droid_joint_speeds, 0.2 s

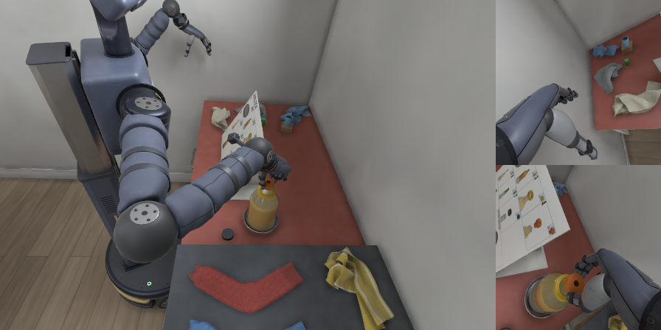R joints 77 103 -82 134 82 -48 12, 383 -354 978, 0 0 -100, 92 38 0, 31, tips 16 21 124, 24 68 125, 6 67 124, -10 43 56, -22 42 51. L joints 3 63 37 121 71 -101 14, 406 455 1080, 0 0 -100, -100 0 0, 96, tips 15 12 123, 21 -106 124, 4 -106 125, -13 -107 122, -28 -104 102. Torso joints 688. Base. Camera 41 -807 1572, 36 63 -69, 90 -42 8

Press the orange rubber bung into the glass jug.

[0.01, 0.01, 0.02, 0.01, 0.01, -0.01, 0.00, 0.83, -0.010, -0.052, 0.042, 0.006, 0.028, 0.017, 0.000, 0.020, 0.013, 0.000, 0.000, 0.000, 0.000, 0.000, 0.000, 0.00, -0.01, 0.00, 0.00, 0.00, 0.00, 0.00, 0.00, 0.000, 0.000, 0.000, 0.000, 0.000, 0.000, 0.000, 0.000, 0.000, 0.000, 0.000, 0.000, 0.000, 0.000, 0.000, 0.002, 0.000, 0.000, 0.00]
